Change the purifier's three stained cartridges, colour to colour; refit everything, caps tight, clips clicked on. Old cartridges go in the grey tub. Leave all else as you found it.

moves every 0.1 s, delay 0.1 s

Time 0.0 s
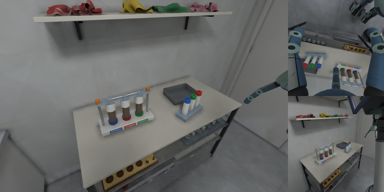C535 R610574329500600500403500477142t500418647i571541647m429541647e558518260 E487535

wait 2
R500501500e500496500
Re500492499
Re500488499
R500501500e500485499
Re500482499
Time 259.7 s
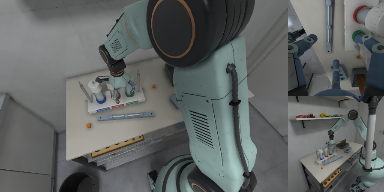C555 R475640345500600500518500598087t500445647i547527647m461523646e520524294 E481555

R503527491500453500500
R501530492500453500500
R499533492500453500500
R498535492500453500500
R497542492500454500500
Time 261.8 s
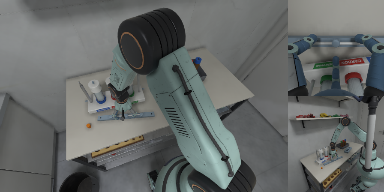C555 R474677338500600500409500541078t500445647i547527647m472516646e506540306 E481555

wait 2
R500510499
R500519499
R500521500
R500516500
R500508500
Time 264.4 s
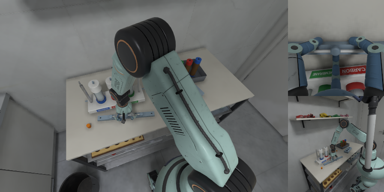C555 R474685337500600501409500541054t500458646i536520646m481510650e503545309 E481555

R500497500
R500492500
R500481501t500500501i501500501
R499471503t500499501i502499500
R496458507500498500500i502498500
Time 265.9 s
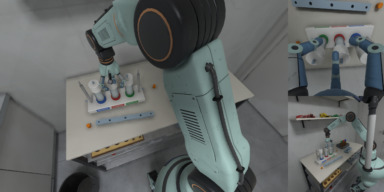C555 R461626359500600500404500527051t500459646i536520647m485508649e513531301 E481555

R484492529501498500500
R492498516
R498500505
hold
R500501500
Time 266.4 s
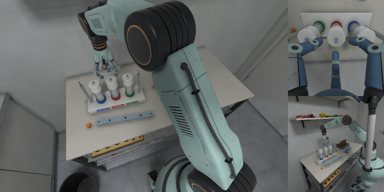C555 R455622369500600500403500524051t500459646i536520647m485508649e510537305 E481555

hold
hold
Rt500486500i498499500m496503499
Rt500487500
Rt500486500m496503499
Rt500486499i499500500m496503499
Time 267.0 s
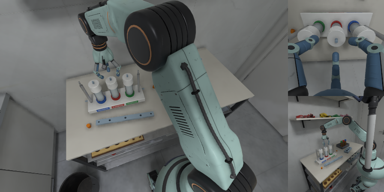C555 R455623369500600501403500524061t500446646i535520647m482510648e510537305 E481555

Rt500487498m496503499
Rt500489499m496503499
Rt500493499m496503499
Rt500495500m495503499
Rt500495500m495503500
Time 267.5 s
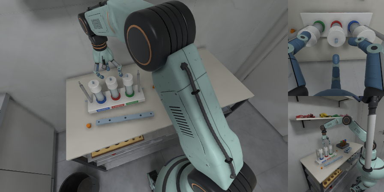C555 R455623369500600501403500524075t500431645i534520647m476514646e510537305 E481555

Rt500496500m494504500
Rt500496500m493504500
Rt500496500m493504500
R501500499t500496500
R507499494500498500500t500495499
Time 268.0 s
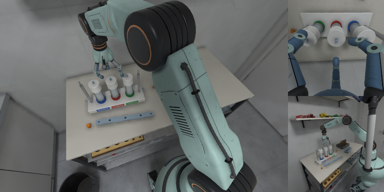C555 R455623369500600501403500524087t500424645i534520647m467519646e510536305 E481555

R516499486500496500500t500495499
R526506477500494500500t500495499
R534514470500493500500t500496499
R538521469499491500500t500496499
R538525471499490499500t500496499
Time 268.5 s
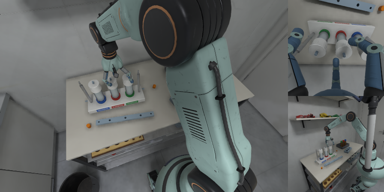C555 R470628356500600501401500512092t500417644i534520647m466520646e519525297 E481555

R538529474499490499500
R537531476500490500500t500497499
R537534480500490500500t500497499
R536536484499491499500t500497499
R536538487499492499500t500497499
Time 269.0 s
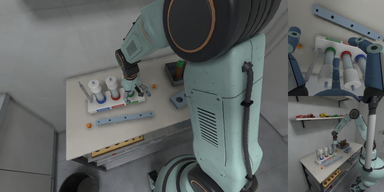C555 R491646345500600500400500493095t500412642i534520647m466520646e526522294 E481555

R536540489500492500500t500497499
R533541491500493500500t500497499
R530541492500494499500t500497499
R521536495t500497499
R511528497t500497499
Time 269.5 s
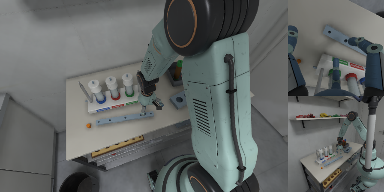C555 R508668340500600500402500482098t500407641i534520647m466520646e526528305 E481555

R504516499500500500500t500497499
Rt500497498
Rt500496498
Rt500496498
R500502500t500498499
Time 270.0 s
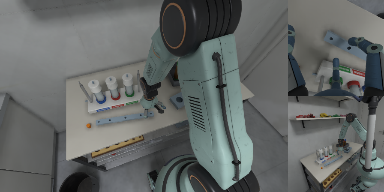C555 R509672340500600500402500482102t500401638i534520647m466520646e525531308 E481555

R501512500t500497498
R502523500t500497498
R501525500t500498499
R500520500t500499499
R500511500t500498499
